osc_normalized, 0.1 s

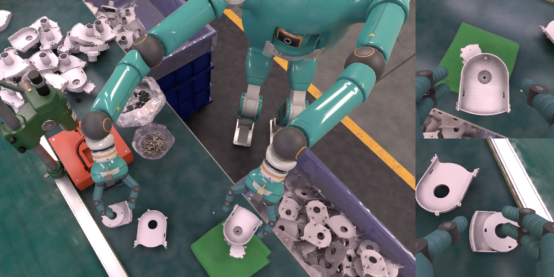R 766 -445 54, 61 26 -75, 48 -87 9, 41, tips 0 -30 146, 12 28 146, -12 29 146. L 764 -116 114, 51 -27 -81, -45 -89 1, 87, tips 0 53 146, 12 -51 147, -12 -52 147. Camera 1014 -186 958, -48 -6 -88, -14 99 2

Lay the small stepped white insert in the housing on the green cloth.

[-0.001, 0.004, 0.001, 0.008, 0.007, 0.023, 0.34, 0.000, 0.000, 0.000, 0.000, 0.000, 0.000, 0.000, 0.000, 0.000, 0.000, 0.000, 0.000, 0.000, 0.000, 0.000, -0.39, 0.000, 0.000, 0.000, 0.000, 0.000, 0.000, 0.000, 0.000, 0.000]
